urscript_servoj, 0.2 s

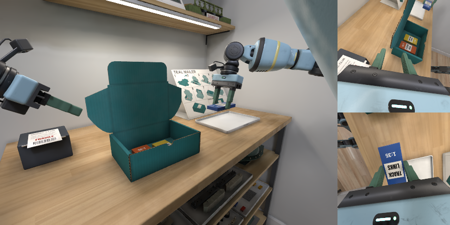R joints 122 73 -83 103 104 -89 -52, 483 -382 944, 3 25 -97, 99 -11 0, 51. L joints 105 42 -64 84 116 -64 -48, 611 126 994, 12 -81 -57, -99 -14 -1, 44. Torso joints 365. Base. Camera 166 203 1086, 71 -65 -26, -68 -73 -1
servoj([2.1258, 1.2676, -1.4561, 1.7935, 1.8125, -1.5562, -0.9146]) # right
rq_move(136) # right
servoj([1.8377, 0.7363, -1.1119, 1.4689, 2.0252, -1.1253, -0.8412]) # left
rq_move(153) # left
set_torso([0.365])
set_base([0.000, 0.000, 0.0000])

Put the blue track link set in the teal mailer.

servoj([2.1147, 1.1826, -1.4347, 1.8594, 1.8008, -1.5331, -0.7667]) # right
rq_move(155) # right
set_base([0.000, 0.000, 0.0002])
